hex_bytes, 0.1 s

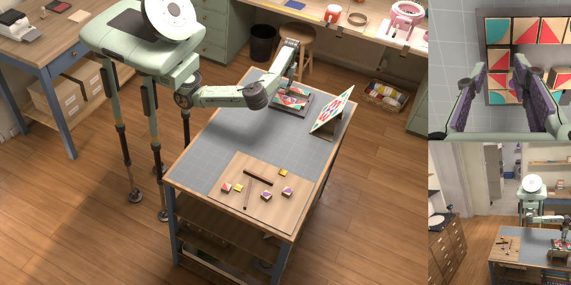R 387 1382 1611, 0 100 0, 90 0 -43, 40. Base. Camera 1455, 2 75 66, 100 -2 0

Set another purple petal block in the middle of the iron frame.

7338557FF8018008A8A2F800800800
